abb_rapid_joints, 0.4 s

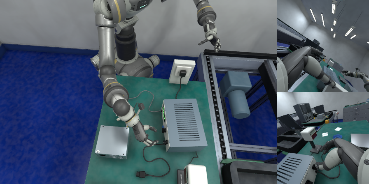R joints 50 26 14 82 -139 63 -137, 763 -385 182, 47 64 -61, 76 -64 -8, 34, tips 13 16 105, 20 63 105, 5 63 105, -8 34 55, -18 33 50. L joints 38 68 -39 111 20 24 113, 586 177 257, 8 -99 -7, -94 -5 -33, 81, tips 13 10 103, 18 -89 104, 3 -89 105, -11 -90 102, -24 -88 86. Torso joints 180. Camera 896 -601 938, -40 35 -85, 64 77 1
T_ROB_R: MoveAbsJ [50.3,25.7,13.5,81.6,-138.7,63.2,-137.3], vmax, fine, tool0;
T_ROB_R: g_MoveTo 34.2;
T_ROB_R: Set_thumb [12.7,16.4,104.7];
T_ROB_R: Set_index [19.9,63.3,105.3];
T_ROB_R: Set_middle [5.3,63.2,105.4];
T_ROB_R: Set_ring [-8.0,34.1,55.2];
T_ROB_R: Set_little [-17.8,32.9,50.2];
T_ROB_L: MoveAbsJ [38.0,67.7,-38.7,111.3,20.5,24.4,113.3], vmax, fine, tool0;
T_ROB_L: g_MoveTo 80.6;
T_ROB_L: Set_thumb [12.6,10.3,103.3];
T_ROB_L: Set_index [17.7,-89.0,104.3];
T_ROB_L: Set_middle [3.3,-89.5,105.3];
T_ROB_L: Set_ring [-10.6,-90.1,102.1];
T_ROB_L: Set_little [-23.6,-87.9,85.7];
Set_torso [180.3];

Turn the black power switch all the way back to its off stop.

T_ROB_R: MoveAbsJ [54.1,22.9,15.1,68.5,-133.0,64.1,-136.2], vmax, fine, tool0;
T_ROB_R: g_MoveTo 30.3;
T_ROB_R: Set_thumb [12.7,18.3,104.6];
T_ROB_R: Set_index [19.9,60.9,105.3];
T_ROB_R: Set_middle [5.3,60.8,105.4];
T_ROB_R: Set_little [-17.3,32.7,50.0];
